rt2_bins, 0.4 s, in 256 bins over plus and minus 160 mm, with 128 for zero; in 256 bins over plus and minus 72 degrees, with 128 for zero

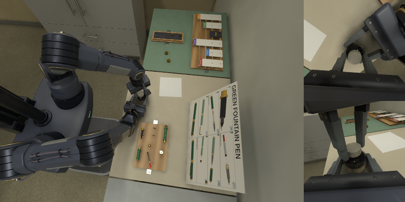R 421 215 27, 14 94 -32, 99 -15 0, 61. L 421 219 64, 0 0 -100, -79 -61 0, 45. Base. Camera 575 -185 895, -9 40 -91, 99 14 -4

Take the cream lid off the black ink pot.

0 128 128 128 128 128 128 131 128 128 128 128 128 125 186 128 128 128
